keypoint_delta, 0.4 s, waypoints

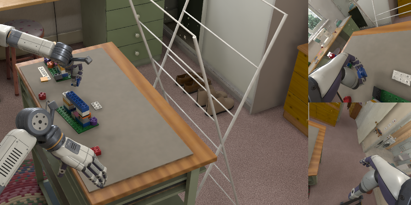R -165 919 858, 0 100 0, 100 0 -9, 96, tips 15 -12 123, 21 106 124, 4 106 125, -13 107 122, -28 104 102. L -293 1117 1596, 0 100 1, -16 1 -99, 29, tips 16 -24 124, 23 -68 126, 7 -68 125, -10 -41 61, -21 -40 56. Base. Camera 1214, 2 61 79, 100 -4 0

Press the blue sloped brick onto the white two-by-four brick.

R500500500 L490480462493500516509500480t500495499i500502500m500502499r500501500l500501500 B500500500
